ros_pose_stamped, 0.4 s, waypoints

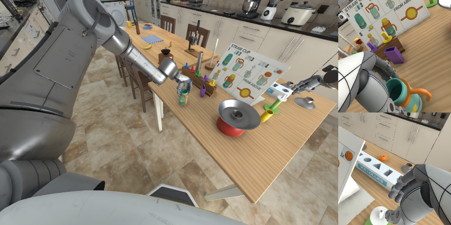R 779 -586 930, 18 33 -93, 87 -49 0, 23, tips 15 31 134, 25 70 135, 7 71 135, -11 43 71. L 726 39 852, -3 -5 -100, -73 69 -1, 55, tips 13 -14 134, 26 -85 136, 6 -85 135, -11 -47 60. Base. Head 12 50. Camera 132 14 1344, 63 13 -77, 21 -98 0
right_pose: {position: {x: 0.7790, y: -0.5861, z: 0.9302}, orientation: {x: -0.849, y: -0.493, z: -0.163, w: 0.097}}
right_gripper: {position: 0.0234}
right_thumb: {thumb_x: 0.0153, thumb_y: 0.0308, thumb_z: 0.1341}
right_index: {index_x: 0.0253, index_y: 0.0702, index_z: 0.1354}
right_middle: {middle_x: 0.0067, middle_y: 0.0706, middle_z: 0.1352}
right_ring: {ring_x: -0.0111, ring_y: 0.0429, ring_z: 0.0715}
left_pose: {position: {x: 0.7262, y: 0.0386, z: 0.8516}, orientation: {x: 0.396, y: -0.918, z: 0.014, w: 0.024}}
left_gripper: {position: 0.0549}
left_thumb: {thumb_x: 0.0126, thumb_y: -0.0139, thumb_z: 0.1341}
left_index: {index_x: 0.0257, index_y: -0.0847, index_z: 0.1355}
left_middle: {middle_x: 0.0063, middle_y: -0.0853, middle_z: 0.1354}
left_ring: {ring_x: -0.0112, ring_y: -0.0466, ring_z: 0.0601}
base: {forward: 0.0000, left: 0.0000, turn_left: 0.000}
head: {pan: 0.208, tilt: 0.868}

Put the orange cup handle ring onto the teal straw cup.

right_pose: {position: {x: 0.7787, y: -0.5746, z: 0.9091}, orientation: {x: -0.849, y: -0.493, z: -0.163, w: 0.097}}
right_gripper: {position: 0.0232}
right_thumb: {thumb_x: 0.0153, thumb_y: 0.0315, thumb_z: 0.1341}
right_middle: {middle_x: 0.0066, middle_y: 0.0701, middle_z: 0.1356}
right_ring: {ring_x: -0.0111, ring_y: 0.0428, ring_z: 0.0715}
left_pose: {position: {x: 0.7261, y: 0.0385, z: 0.8507}, orientation: {x: 0.396, y: -0.918, z: 0.014, w: 0.024}}
left_gripper: {position: 0.0586}
left_thumb: {thumb_x: 0.0124, thumb_y: -0.0116, thumb_z: 0.1340}
left_index: {index_x: 0.0259, index_y: -0.0869, index_z: 0.1354}
left_middle: {middle_x: 0.0063, middle_y: -0.0874, middle_z: 0.1354}
left_ring: {ring_x: -0.0112, ring_y: -0.0461, ring_z: 0.0602}
